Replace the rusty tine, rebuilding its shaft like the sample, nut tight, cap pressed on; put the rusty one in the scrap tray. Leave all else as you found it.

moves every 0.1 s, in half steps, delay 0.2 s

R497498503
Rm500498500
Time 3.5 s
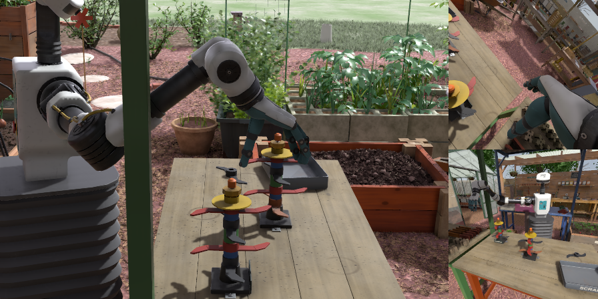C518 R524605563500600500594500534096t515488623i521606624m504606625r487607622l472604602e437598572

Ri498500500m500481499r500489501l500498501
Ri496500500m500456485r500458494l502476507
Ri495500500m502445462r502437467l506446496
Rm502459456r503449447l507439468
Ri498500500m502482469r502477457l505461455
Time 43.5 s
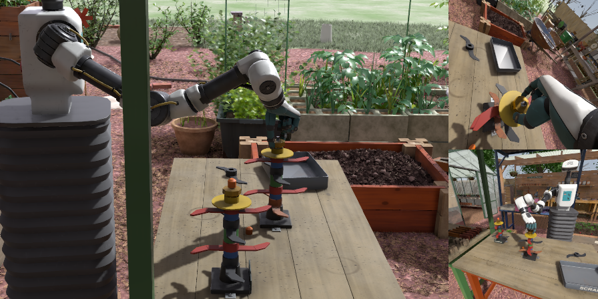C518 R538636690500600500558500581025t516519625i515573626m507545563r490543556l478542551e454612688

R496498501499608499500m500500506r500499504l500499503
R497496503500612497500t499501500m500500506l501498504
R499496504499614499500r500500502
R499496504500616500500l501499503
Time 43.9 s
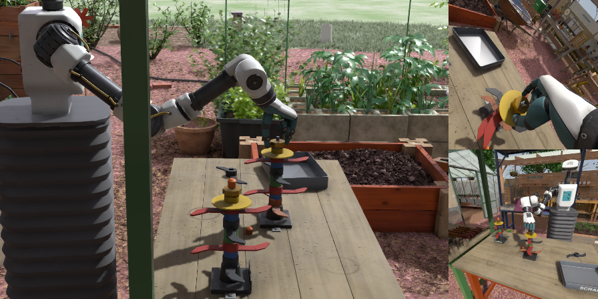C518 R538636690499600499590501543031t516515625i515578626m507544569r490541561l478540555e448623690

R499496504500616500500r500500502
R497498503499616501500r500500502l500500502
R497498500499616501500r500500502
R499496501499614501500t500505500i500495500r500499502
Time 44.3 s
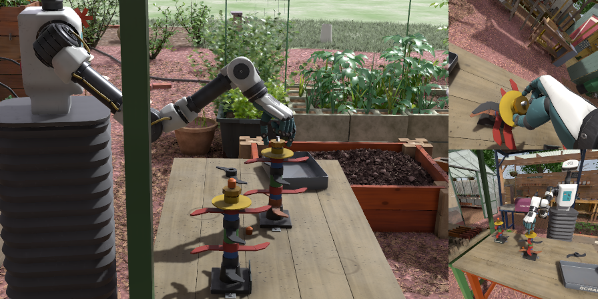C518 R538636690500600501595500469030t515516625i515578626m507544574r490541563l479539558e447628704

R499496501497610500500
R497496503497602500500t500505500i500495500
R496496501499568501500t500505500i500495500
R496496501499532501500t500504499i500495499
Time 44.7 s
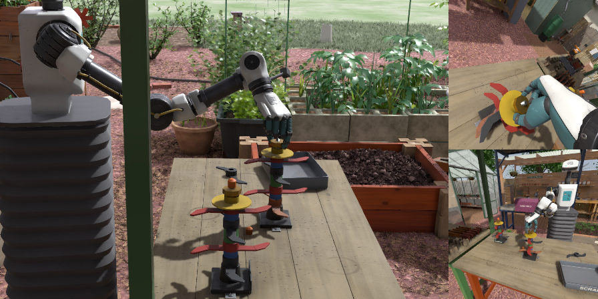C518 R538636690500600501547501412025t515519625i515574626m507544574r490540566l479539560e453620717

R496496501499512501500t501510498i501488498m500500498r500501498l500500498
R494496503500498500500t501511497m500500497r500500497l501500497
R496496504500462500500t501508498i501491498m500500497
R497496503500424500500t500509498i501490498m500500497r500500497l501501497
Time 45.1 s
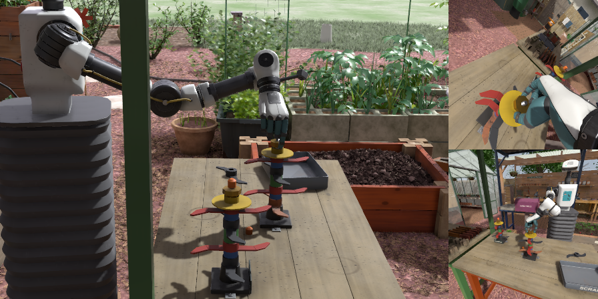C518 R538636690500600499517499401022t515521624i515573626m507544573r490540565l479539559e457612720

R497494503500398500500t500508499m500500497r500500497
R496494501500390500500m500500497l500500498
R496494501500384500500m500500497r500500497l500500498
R497496503500382500500t499509498i501489498m500500497l500500498
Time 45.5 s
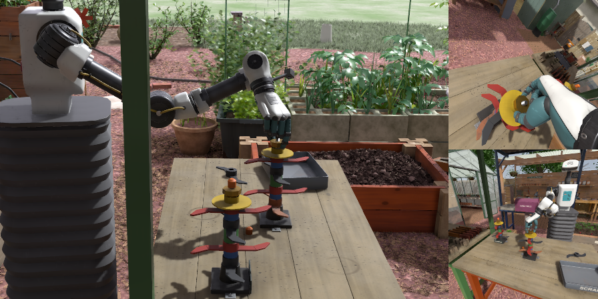C518 R538636690500600500555500416021t516522624i515573625m507544569r490540561l479540556e452622716

R497496503500382500500t499511498i501487498m500500497r500501497l500501498
R497494503500382500500t500514497i502484497m500500497l500501498
R499494501501382501500t500516496i502483496m500501498
R499496501501382501500t501518495i503481495m500501498r499501499l500501499
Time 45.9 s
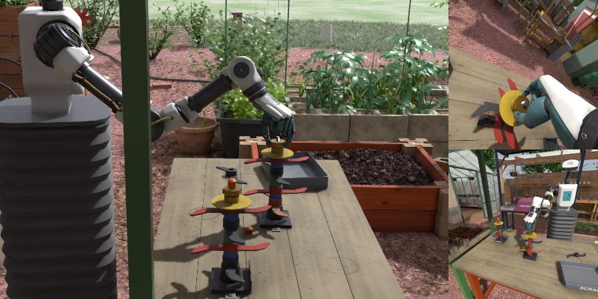C518 R538636690500600499598500479021t515522624i515573625m507544565r491540558l479540553e447628703

R499494501503386500500t501520495i503480495l500501499
R497494500503390500500t501519496i503483496
R497494503503418500500t500509499i501492499
R497494503503454500500t500499500i499501500m500500501r501499500l500499501
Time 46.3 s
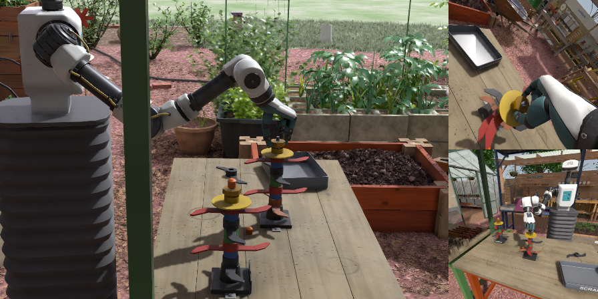C518 R538636690500600499584501554021t515522624i515571625m507545563r490541557l478541552e449621689

R497494503500486500500t500498500i499503500
R496496501500502500500t499496500i499505500
R496496501500534500500i500504500
R497498500500572500500i500503500
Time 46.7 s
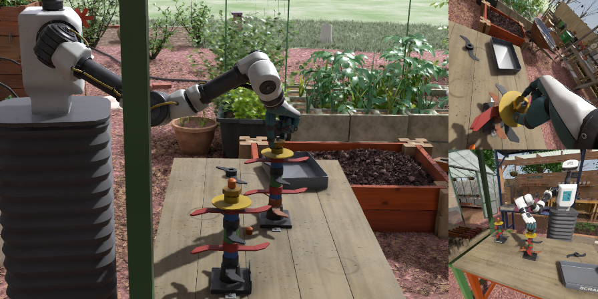C518 R538636690500600500558500582025t516519625i515573625m507545563r491541557l478541552e454612688

R496498501500600500500m500499504r499500503l501499502
R496496504500610500500i500501500m500500506r500499504l501499504
R497496503500614500500m500500506r500500507l500499503
R499496504500614500500m500500506r500500505l500500502
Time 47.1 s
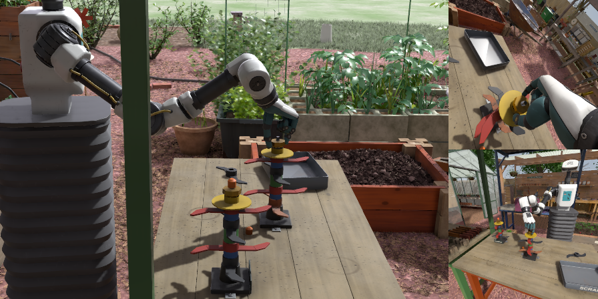C518 R538636690500600500585500553029t515516625i515577625m507545564r491541557l478540553e448621688

R500498503497616500500m499499505l500500502
R497498503499616501500r499500502
R497498503499616501500r500500502l500500502
R499496501497614500500t500502500i500498500m500500501l501500503
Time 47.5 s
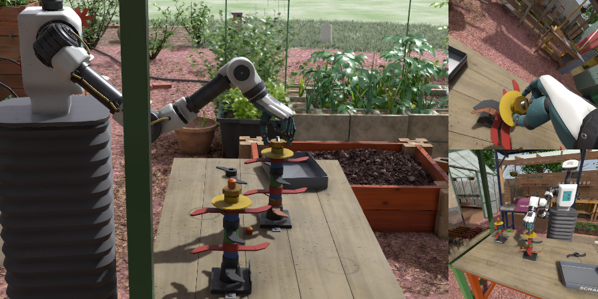C518 R538636690500600501598500480030t515516625i515577625m506544572r490540564l478539556e447628702

R497496503499612501500t500506500i500495500r500500501
R497496503499612501500i500495500
R497494503499590501500t500505500i500495500
R497494503497552500500t500501500i500499500
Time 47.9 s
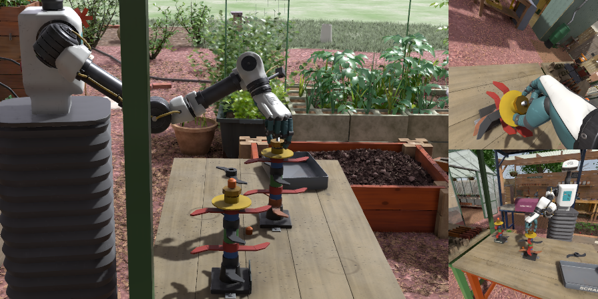C518 R538636690500600501556500417027t515518625i515576625m506543574r490540566l479539559e452622716

R496496501499522501500t501507499i501491499m500500499r500500499l500500499
R494496500500508500500t502514497i502484497m500500497r500500497l500500497
R496496501500484500500t501517496i502481496
R497496503500446500500t500510498i501488498m500500497r500500497l501500497
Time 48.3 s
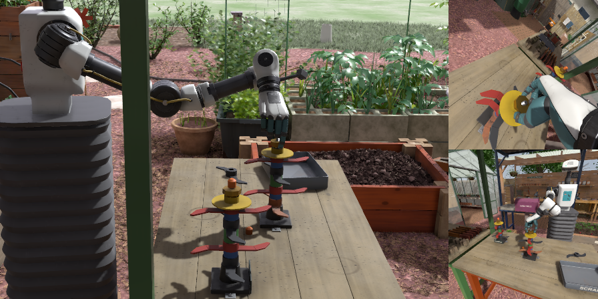C518 R538636690500600500517500401022t515521625i515574626m506543574r490540566l479539560e457612720

R497494503500412500500t500507498i501491498m500500497r500500497l501500498
R496494501500394500500m500500497r500500497l501500498
R496494501500386500500m500500497r500500497l500500498
R497492503500384500500t500509498i501489498m500500497r500500497l500500498
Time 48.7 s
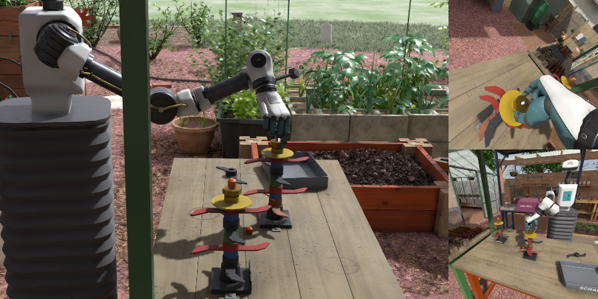C518 R538636690499600500545500411021t515522624i515573626m506543570r490540562l479539556e453619717

R497492503500382500500t499512498i501487498m500500497l500500498
R497490503501382499500t500514497i502485497m500500497r500501498l500501498
R497490503501384499500t500516496i503483496
R497490503501382499500t500518495i502482495m500501498r500501498l500501499
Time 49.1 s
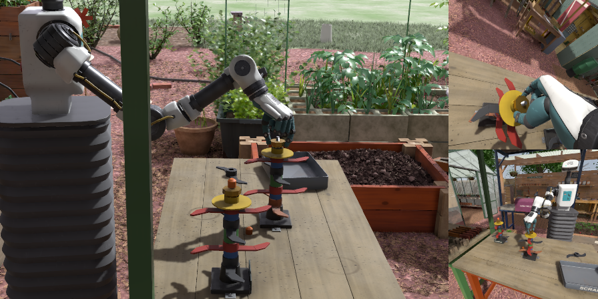C518 R538636690499600499595501468021t516522624i515573625m506543566r490540559l479540553e447628705

R497490503501382501500t500519495i502481495r499501499l500501499
R499488501501384501500m500501499
R499488501503398500500r499501499l500501499
R497488503503434497500t501520495r500502499
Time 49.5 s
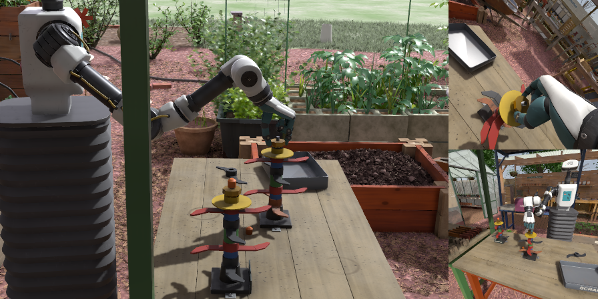C518 R538636690499600499590501544021t515522624i514572625m506544563r490541557l479541552e448623690

R497488503
hold
hold
R496496501500500500500
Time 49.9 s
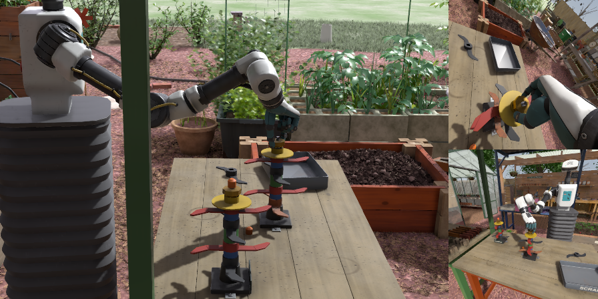C518 R538635690500600500559500581021t516522624i515571625m506545563r490543556l478542551e453613687

hold
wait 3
Rt499520495
hold
hold
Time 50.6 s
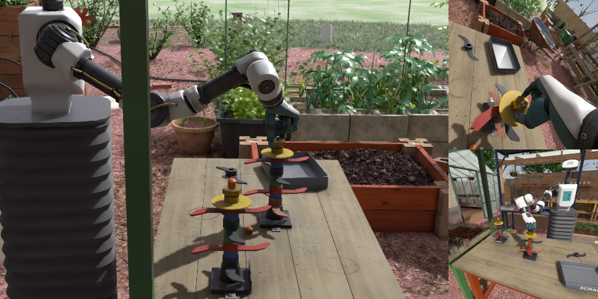C518 R538636690500600500559500581021t516522624i515572625m506545563r490543556l478542551e453613687

R499492501500498500500t500517496i503484496
R500488503500496500500t500507499i501493499
R500488503500498500500t501499500i500501500
R497488503500508500500t500497500i499503500
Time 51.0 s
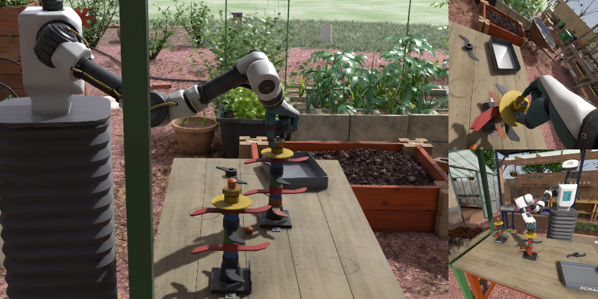C518 R538636690500600500559500581021t515522624i515572625m506545563r490543556l478542551e453612687

R496492501500544500500t499496500i499505500
R496498501499580501500t499496500i500505500m500499504r500500503l501498502
R496502504499604501500t500497500m500499507r500499504l501498503
R496500504499612499500m500498507r500497505l501498506
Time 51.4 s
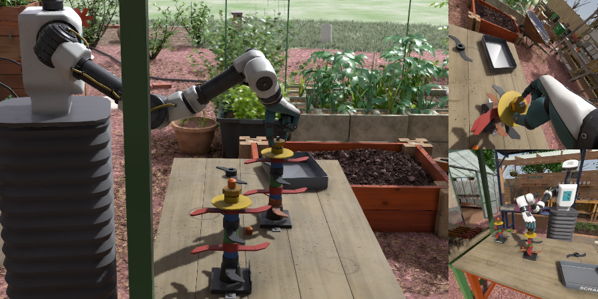C518 R538634690500600500572500570027t515518624i514575625m506545563r490543556l478542551e452614687

R497500503499614499500m500500506r500498505l500499505
R499498501499614499500m500500504r500500504l500499503
R499498501500616500500m500501503r500501503l500500502
R497500503500616500500r500500502l500500502
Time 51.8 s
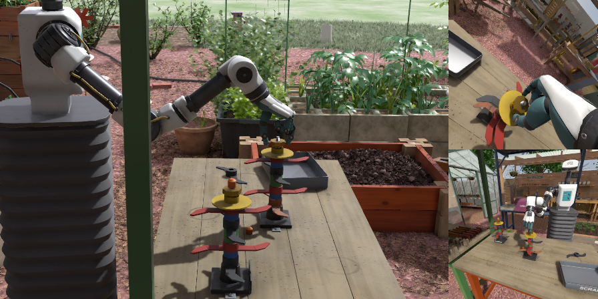C518 R538635690500600500600500503030t515516624i515578625m506543572r490540562l479539557e446626695

R497500503499616501500r500500502
R497498503499614501500t500505500i500495500r500499502
R497498503499614501500
R497498503499608501500t500505500i500495500
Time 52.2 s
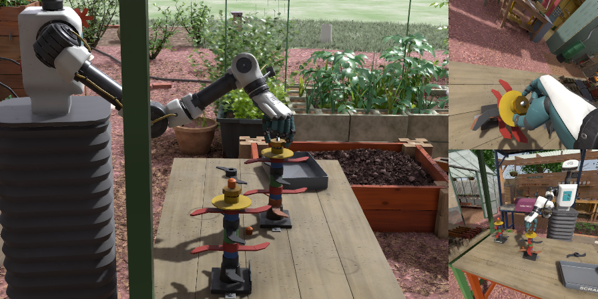C518 R538635690500600501574500432030t515516624i515578625m506544574r490541565l478539559e449626711

R497498503496578501500t500504500i500495500
R496496501499542501500t500499500i500499500
R494496500500516500500t500506499i501492499r500500499
R496496501t501512497i502486497m500500497r500500497l501500497
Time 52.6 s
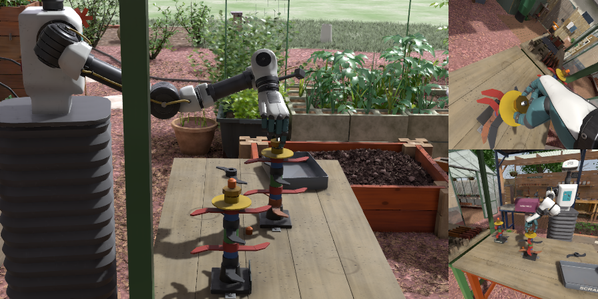C518 R538636690500600499520499402023t515521624i515574626m506544574r490540566l478539559e456614719

R497496503500474500500t501508498i501491498
R497496503500434500500t500509498i500491498m500500497r500500497
R497496503500404500500t500508499i501490498m500500497r500500497l501501498
R496496501500390500500m500500497r500500497l501501498
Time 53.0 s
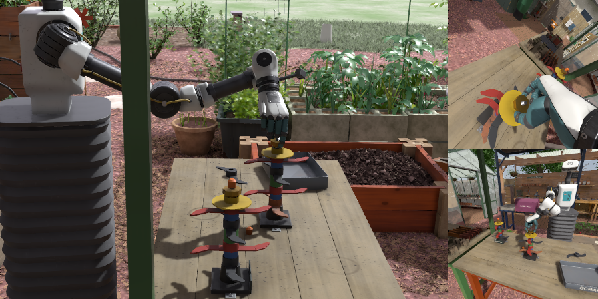C518 R538636690500600500527500404021t516522624i515573625m506544571r490540564l479539557e457613719

R496496501500384500500m500500497r500500497l500501498
R497496503500382500500
R497496503500384500500t500510498i502488498m500500497r500500497l500500498
R497496503500382500500t500512497i502486497m500500497
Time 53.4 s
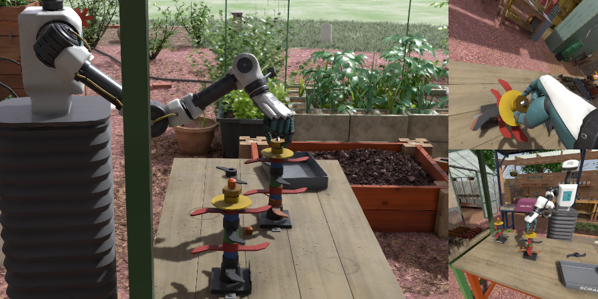C518 R538636690499600500584500446021t516522624i515573625m506544568r490540560l479540554e449626711

R497496503500382500500t500514497i502484497m500500497r500501498l500501498
R497496503500382500500t501517496i502483496m500501498
R497496503503386500500t501519496i502481496m500501498r499501499l500501499
R497496503503386500500t501520495i502480495r499501499l500501499
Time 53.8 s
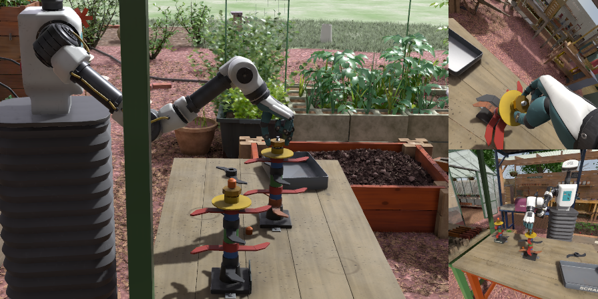C518 R538636690500600499598501522021t515522624i515572625m506544564r491540558l479541552e446626695

R497494503503406500500t500511498i501489498r500501499
R497494503501444499500t500501500i501499500m500499501r501500500l500499500
R497496503500478500500t500498500i501502500l500499501
R497496503500498500500t500497500i501505500r500499501
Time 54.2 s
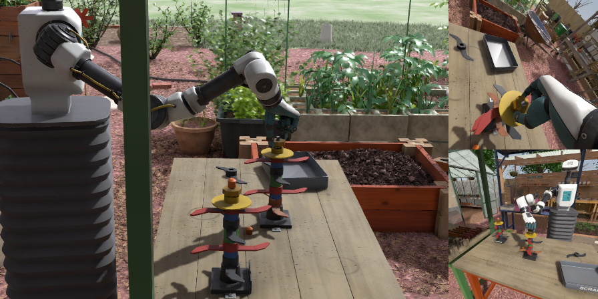C518 R538635690500600500562500579022t515521624i515571625m506545563r490541557l478542551e452614688

R497496503500522500500t499497500
R497496500500560500500i500503500
R496498501500592500500t500498500m500500501r500500501
R497496503500608500500m500500505r500500502l501498503
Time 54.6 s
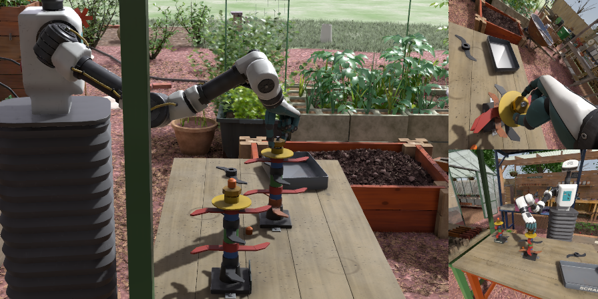C518 R538635690500600500565500576027t515518624i516576625m506544564r491540558l478541552e453613688

R497496503499614499500t500499500i500501500m500500506r500501504
R499496504499616499500m500500506r500500504l501499505
R499498504499614499500m500500506
R497496503500614500500r499500502l500500503
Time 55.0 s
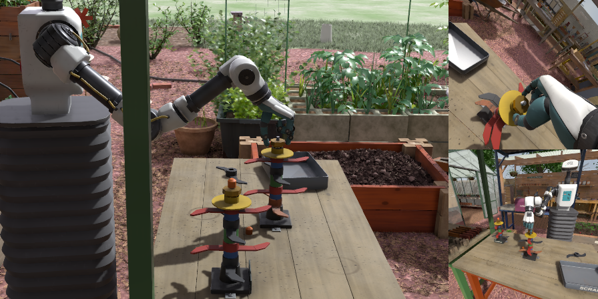C518 R538635690500600500599500514029t515516624i516577625m506544569r491541561l479539555e447625693

R497496500499616501500r499500502
R499496501499614501500l500500502
R497496503499614501500t500505500i500495500r500500503
R497496503499612501500
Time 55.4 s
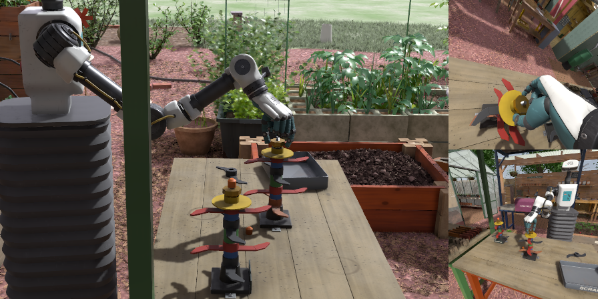C518 R538635690500600501581500441029t515516624i516577625m506544574r490541564l479539558e448627708

R497496503497600500500t500505500
R497494503497564500500t500504500i499500500
R496496501499530501500t500504499i500495499
R496496501500512500500t501511498i501486498m500500498r500500497l500500498
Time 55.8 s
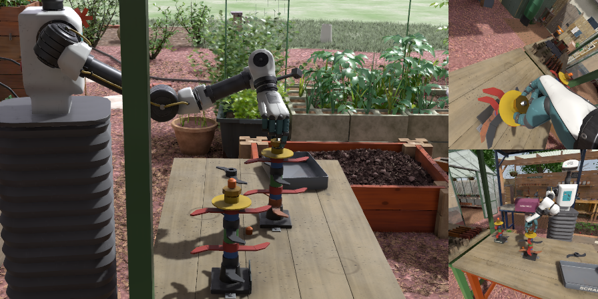C518 R538635690500600500524500403024t515520625i516575626m506544574r490541566l479539560e455616719

R496496501500494500500t501516496i502481496m500500497l501500497
R497494503500458500500t500511498i501487498m500500497r500500497
R497494503500420500500t500507499i501492499m500500497r500500497l501501497
R497494503500398500500m500500497r500500497
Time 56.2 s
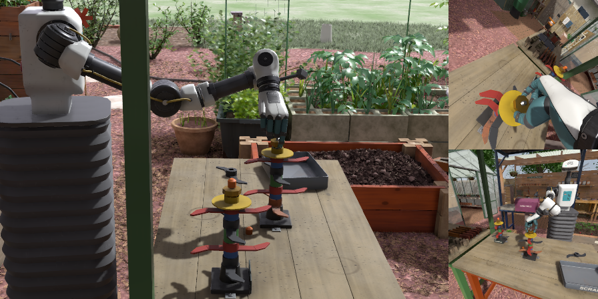C518 R538635690500600500520500402021t516522624i515572625m506544571r490540564l479539557e457613720

R496494501500388500500m500500497r500500497l500500498
R497494503500384500500i501491498m500500497r500500497l500500498
R497492503500384500500i501490498m500500497l500500498
R497492503500382500500t499510498i501488498m500500497r500501497l500501498
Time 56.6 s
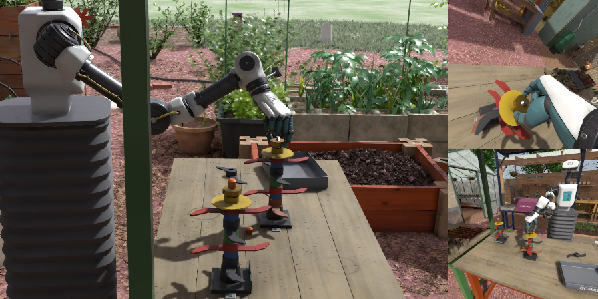C518 R538635690499600500577500436021t516522624i515573626m506544568r490540560l479540555e450624713

R497492503500382500500t500512497i502487497m500500497l500501498
R497490503501382499500t500514497i503485497m500501498
R497490503503382500500t500517496i503483496m500501498r500501499l500501499
R497490503503382500500t500519495i502481495l500501499
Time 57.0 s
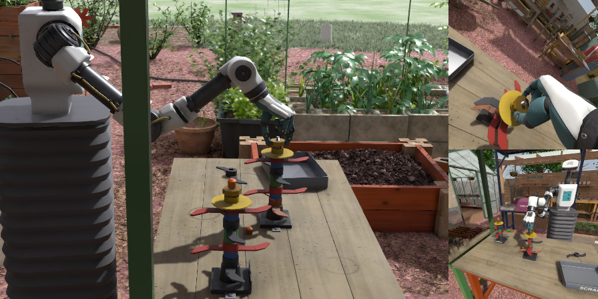C518 R538635690499600499600501510021t515522624i515572625m506544564r490541557l478541552e447627698

R497490503503388500500t501518495r500501499
R497488503501422499500t501521495i502480495r499501499
R497488503501464499500
hold
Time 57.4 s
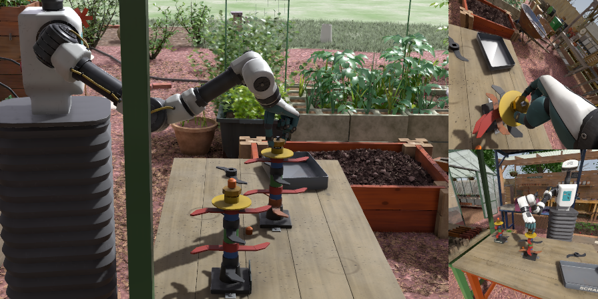C518 R538635690499600500565501576021t515522624i515571625m506545563r490542556l478542551e451616688

hold
R496496501
hold
hold
hold
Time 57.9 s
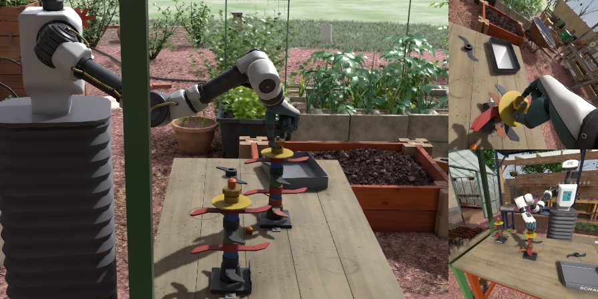C518 R538635690500600500559500580021t515522624i515571625m506545563r490543556l478542551e453612687

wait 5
R497492503500496500500t500511498i501490498
R497490503t500499500i500499500
Rt500498500i500502500
R497490503499508499500t500496500i500504500
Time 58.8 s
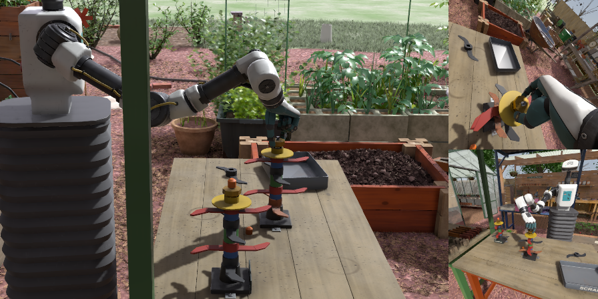C518 R538635690500600500559500581021t515522624i515571625m506545563r490543556l478542551e454612687

R496494501499544501500t499495500i500506500m500499503r500499502l500499501
R496498501499582501500m500499507r501497503l501498505
R496502501500604500500t500498500i500502500m500498507r500498506l500499503
R497498503500610497500m500500506r500499504l501499505
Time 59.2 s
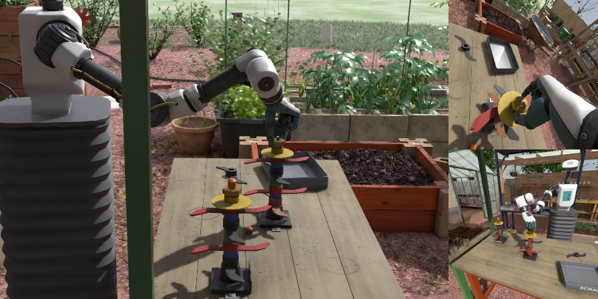C518 R538634690500600500566501575028t515517625i515576626m506544563r490542556l478542551e453614687

R499498504499614499500m500500505r500500503l501499504
R499498504500614500500r500500502
R499500504500614500500r500500502l501499502
R497500503499616501500m500500501r500500502l500500502
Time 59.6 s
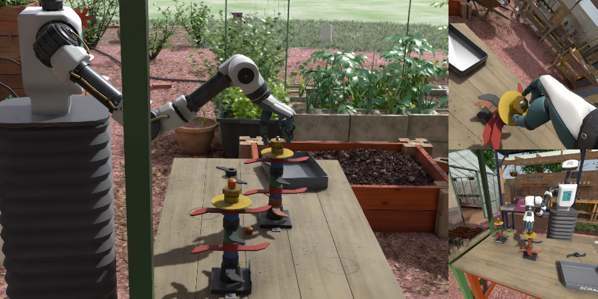C518 R538634690500600500599500512030t515515625i515578626m506543572r490540562l478540557e447626695

R497498503499616501500r500500502
R497498503499614501500t500505500i500495500r500500502
R497498500497610500500i500494500
R497498500497608500500t500505500i500494500
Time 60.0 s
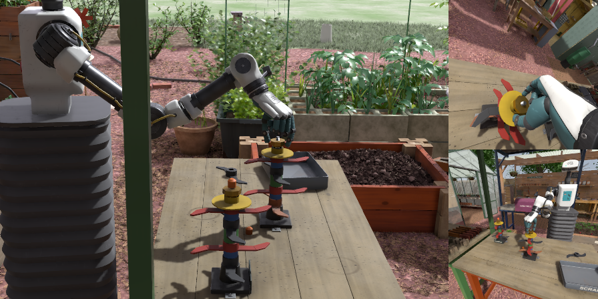C518 R538635690500600501579501439030t515515625i515578626m506543574r490540564l478539559e449626711

R497496503499580501500t500505500
R497496503499542501500t500501499
R496496501499516501500t501508498i502489498m500500499r500501499l501500499
Rt501510498i502486497m500500497r500500497l501500497
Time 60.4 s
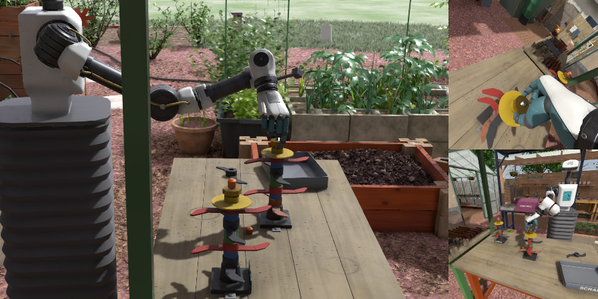C518 R538635690500600500523500403024t515520625i515574626m506543574r490540566l478539560e456614719

R497496503500472500500t500508499i501489498
R497496503500434500500t500508499m500500497r500500497l501500497
R497496503500404500500m500500497r500500497l501500497
R496496501500392500500m500500497
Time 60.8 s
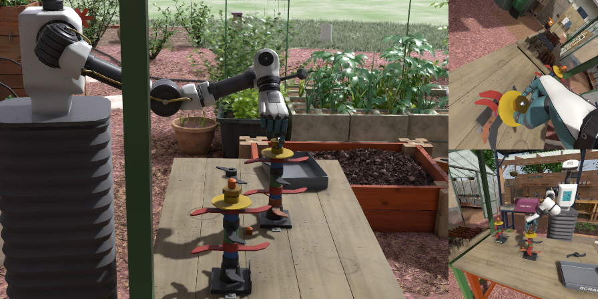C518 R538635690500600500521500402021t516521624i515572625m506543571r490540563l479539557e457613719

R497496503500386500500t500509499i502489498m500500497r500500497l500500498
R497496503500384500500t500511498i502486497m500500497r500501497l500500498
R497496503500382500500t500513497i502484496m500500497l500500498
R497496503500380500500t500515497i502482496m500500497r500501498l500501498
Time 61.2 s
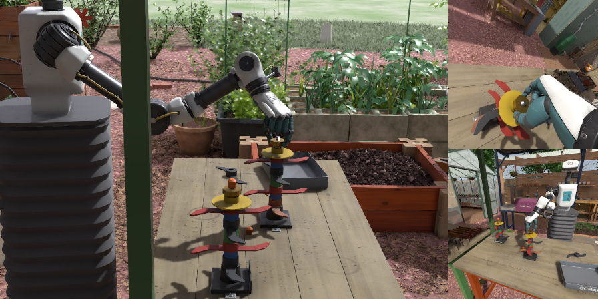C518 R538635690500600500578500438021t516521624i515572626m507543568r490540560l479539555e449626711

R497496503501382501500t501517496i503481495m500501498
R496496501501384501500t500519495i503479494m500501498r499501499l500501499
R496496501503386500500l500501499
R496496501503386500500m500501499r499501499
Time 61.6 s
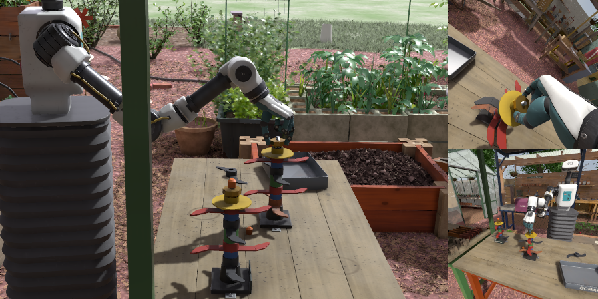C518 R538635690500600499599501512021t516522624i515571625m507544564r491541557l479540552e447626695

R496494501503406500500t500511498i502489498r500501500
R496494501501444501500t500501500i500499500m500500501r501500500l500499500
R497494503500478500500t500498500i500502500
R497496503t500496500i500504500
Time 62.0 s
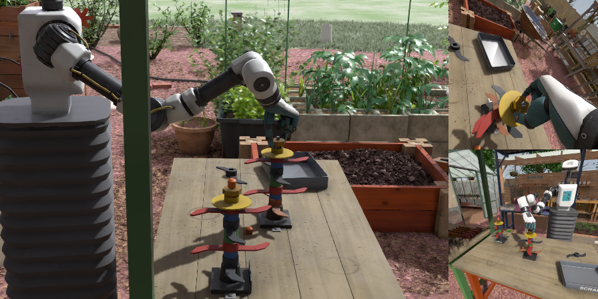C518 R538635690500600499566500575022t515521624i514571625m506545563r490542556l478541551e452614688

R496496501500522500500t500495500i501505500m500499502r500499502l501500502
R497496500500560500500i501505500m500499505r499500504
R497498500500592500500t499498500i500503500m500500506r499499503l501499505
R497498503500608500500i500501500m500500506r500499506l500499503
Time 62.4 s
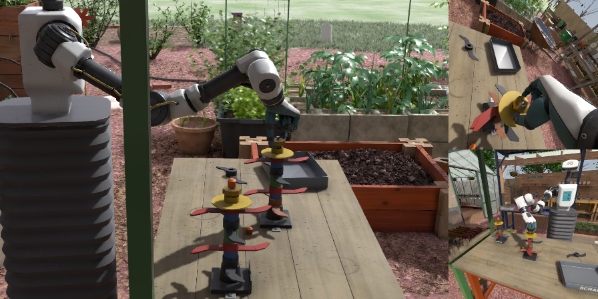C518 R538635690500600500561501579028t516517624i515575625m506544564r491541557l478540552e453613688

R496496504499614499500m500500505
R497496506499616499500m500500504r500500504l500500502
R499496504499616499500
R500496503500616500500r500500502
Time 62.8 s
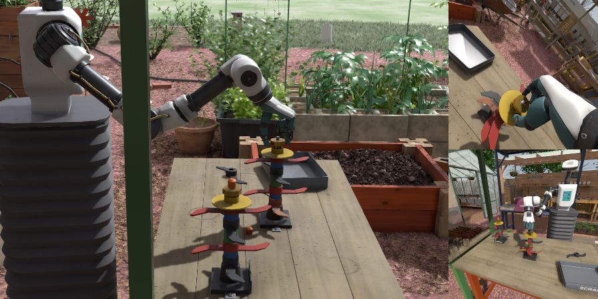C518 R538635690499600500597501524031t515515624i515578625m506544572r490540563l479539556e447625693

R499498501499614501500r500500501l500500502
R499496501499614501500
R496496501499612501500t500505500i500495500
R497496503497614500500
